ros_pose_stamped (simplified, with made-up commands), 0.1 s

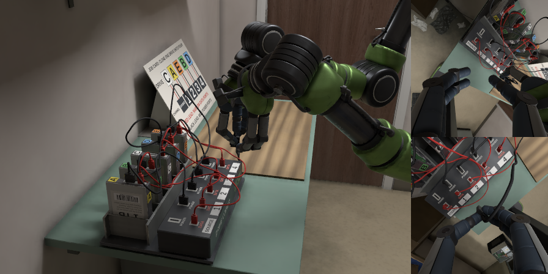R 508 99 242, 4 -11 -99, -63 -77 6, 3, tips 0 -2 142, 12 12 143, -12 24 146. L 470 224 314, 27 -28 -92, 52 -77 38, 32, tips 0 25 145, 12 -24 147, -12 -24 146. Base. Camera 329 1020 690, 24 -87 -43, -97 -25 -2
right_pose: {position: {x: 0.5083, y: 0.0993, z: 0.2418}, orientation: {x: 0.941, y: -0.332, z: 0.036, w: 0.047}}
right_gripper: {position: 0.0027}
right_thumb: {thumb_x: 0.0000, thumb_y: -0.0018, thumb_z: 0.1423}
right_index: {index_x: 0.0115, index_y: 0.0122, index_z: 0.1432}
right_middle: {middle_x: -0.0115, middle_y: 0.0239, middle_z: 0.1462}
left_pose: {position: {x: 0.4698, y: 0.2244, z: 0.3138}, orientation: {x: 0.936, y: 0.293, z: 0.088, w: 0.175}}
left_gripper: {position: 0.0320}
left_thumb: {thumb_x: 0.0000, thumb_y: 0.0250, thumb_z: 0.1452}
left_index: {index_x: 0.0115, index_y: -0.0241, index_z: 0.1467}
left_middle: {middle_x: -0.0115, middle_y: -0.0241, middle_z: 0.1464}
base: {forward: 0.0000, left: 0.0000, turn_left: 0.000}

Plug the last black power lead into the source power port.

right_pose: {position: {x: 0.5081, y: 0.0976, z: 0.2420}, orientation: {x: 0.941, y: -0.332, z: 0.036, w: 0.046}}
right_gripper: {position: 0.0000}
right_thumb: {thumb_x: 0.0000, thumb_y: 0.0202, thumb_z: 0.1282}
right_index: {index_x: 0.0115, index_y: -0.0172, index_z: 0.1254}
right_middle: {middle_x: -0.0115, middle_y: 0.0233, middle_z: 0.1460}
left_pose: {position: {x: 0.4697, y: 0.2227, z: 0.3142}, orientation: {x: 0.936, y: 0.293, z: 0.088, w: 0.174}}
left_gripper: {position: 0.0321}
left_thumb: {thumb_x: 0.0000, thumb_y: 0.0253, thumb_z: 0.1453}
left_index: {index_x: 0.0115, index_y: -0.0242, index_z: 0.1463}
left_middle: {middle_x: -0.0115, middle_y: -0.0245, middle_z: 0.1465}
base: {forward: 0.0001, left: 0.0323, turn_left: 0.000}
